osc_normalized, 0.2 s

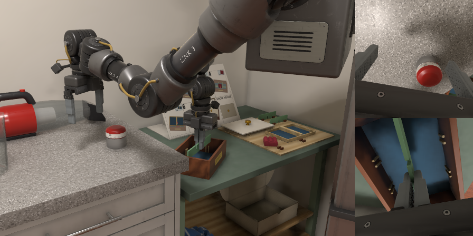R 390 -206 853, 0 0 -100, -100 2 0, 4. L 626 97 1019, 0 0 -100, 0 -100 0, 110. Base. Camera -72 866 1339, 43 -84 -31, -89 -46 1

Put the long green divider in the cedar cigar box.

[0.002, 0.004, -0.055, -0.006, -0.012, 0.105, 1.00, 0.000, 0.000, 0.000, 0.000, 0.000, 0.000, -1.00, 0.000, 0.000, 0.000]
